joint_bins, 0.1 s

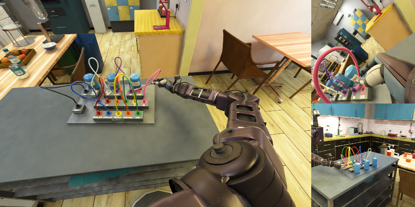R joints 34 66 -57 74 37 17 131, 585 -367 125, 61 79 -8, 76 -62 -20, 0, tips 13 28 105, 14 43 106, 5 37 61, -9 34 54, -18 33 49. Torso joints 725. Base. Head -36 49. Camera 114 -49 584, 54 -38 -75, -58 -81 0

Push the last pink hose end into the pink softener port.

131 130 126 131 127 123 128 0 128 128 128 128 128 128 128 128 127 128 128 128 128 128 128 128 128 128 128 128 128
